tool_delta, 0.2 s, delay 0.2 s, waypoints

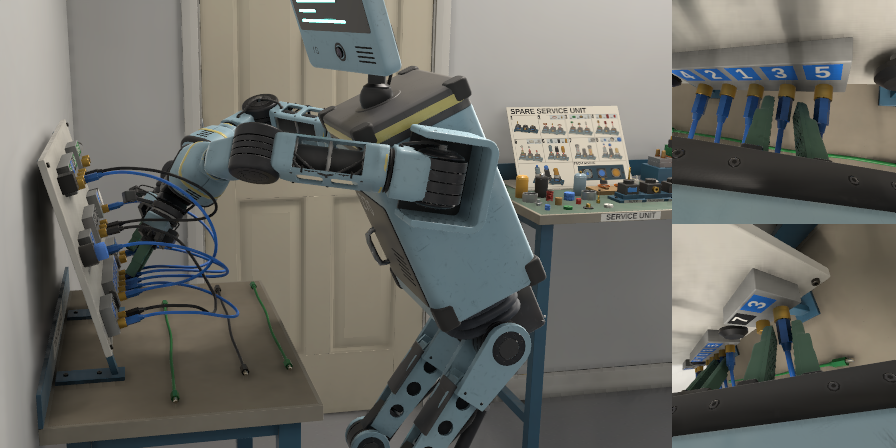R -455 538 2004, -43 69 -58, 0 65 76, 18. L -414 536 1810, -44 80 -41, -8 42 90, 22. Base. Camera 674, 0 23 97, 100 -1 0

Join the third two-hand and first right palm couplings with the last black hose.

R498500499500500500504 L498500499501501499499 B500500500
